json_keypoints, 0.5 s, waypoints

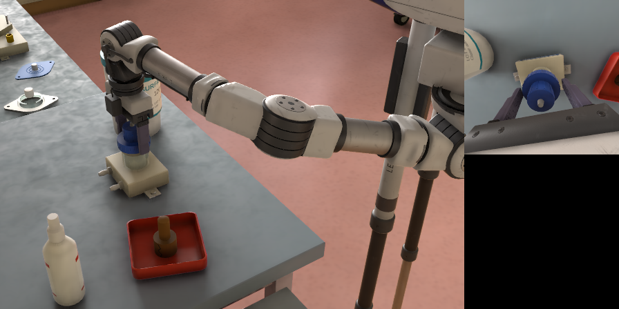R 528 -574 103, -1 -1 -100, 27 96 -1, 78. Camera 1265 249 845, -64 -49 -59, -61 80 0
{"arm": {"points": [529.0, -572.7, 223.0, 514.4, -621.4, 103.6, 540.9, -526.6, 102.3]}}

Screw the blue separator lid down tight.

{"arm": {"points": [527.5, -572.9, 223.8, 564.6, -606.1, 104.0, 489.2, -542.9, 103.6]}}
